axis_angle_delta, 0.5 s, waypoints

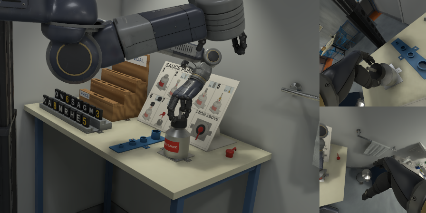R 491 63 435, 0 0 -100, 100 0 0, 96, tips 15 -12 123, 21 106 124, 4 106 125, -13 107 122, -28 104 102. L 469 300 151, -1 -1 -100, 87 50 -1, 56, tips 17 -11 124, 23 -82 126, 6 -82 126, -10 -42 56, -22 -42 51. Base. Camera 68 -1006 589, 23 93 -29, 97 -21 8

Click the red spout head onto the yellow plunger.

right position: -0.1 0.0 0.0
left position: 5.6 -0.7 2.9; rotation: 0.01 -0.01 1.00 31.8; gripper: 7.1; thumb: -0.2 0.7 0.0; index: 0.0 -0.8 0.0; middle: 0.0 -0.8 0.0; ring: 0.0 0.2 0.6; little: 0.1 0.2 0.7
base: 0.0 0.0 0.0
